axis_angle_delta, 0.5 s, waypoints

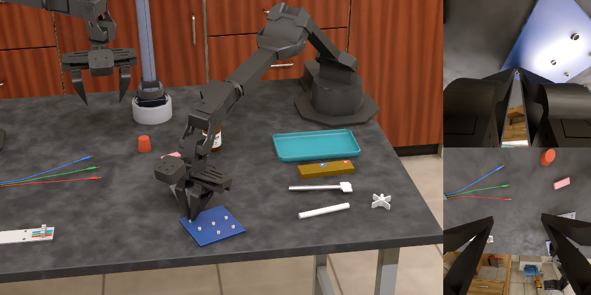R 269 -113 993, 1 -3 -100, -5 100 -3, 66. L 485 39 821, 17 -19 -97, 71 70 -1, 6. Camera 1692 -71 1690, -85 12 -51, 16 99 -3

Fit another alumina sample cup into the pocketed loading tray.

right position: 0.0 0.1 0.0; rotation: 0.87 -0.46 -0.17 0.3
left position: 0.1 -0.1 0.0; rotation: -0.86 -0.20 0.47 0.1; gripper: 0.0
